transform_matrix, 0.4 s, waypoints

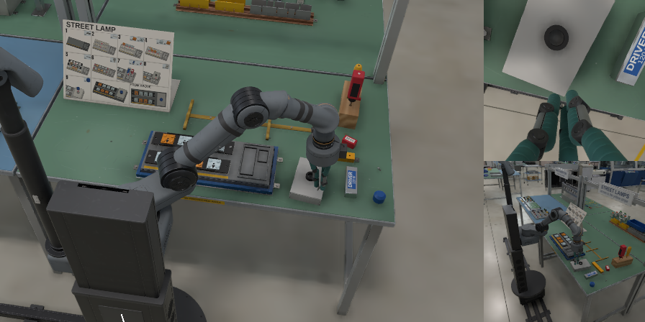R 319 -542 97, 0 -11 -99, 87 -49 5, 11. Base. Camera -784 -386 1453, 65 6 -76, 13 -99 3
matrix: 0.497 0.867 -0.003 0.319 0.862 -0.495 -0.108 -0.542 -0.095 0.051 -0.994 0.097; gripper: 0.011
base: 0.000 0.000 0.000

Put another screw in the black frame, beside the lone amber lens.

matrix: -0.053 0.999 -0.013 0.335 0.973 0.048 -0.226 -0.477 -0.225 -0.025 -0.974 0.096; gripper: 0.007
